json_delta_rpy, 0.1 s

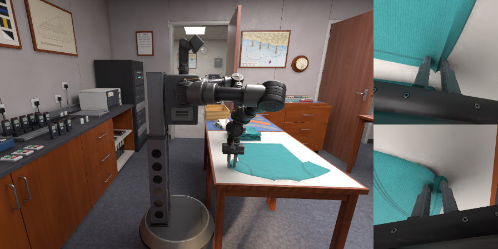R 319 -239 14, 0 0 -100, -100 4 0, 20. L 428 113 14, 1 0 -100, -100 4 -1, 19. Base. Camera 78 -1188 509, -1 96 -27, 100 1 0

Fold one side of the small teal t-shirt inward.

{"right": {"position": {"x": 0.5, "y": 0.0, "z": 0.0}, "grip": 0.14}, "left": {"position": {"x": 0.6, "y": 1.0, "z": 0.2}, "grip": 0.14}}
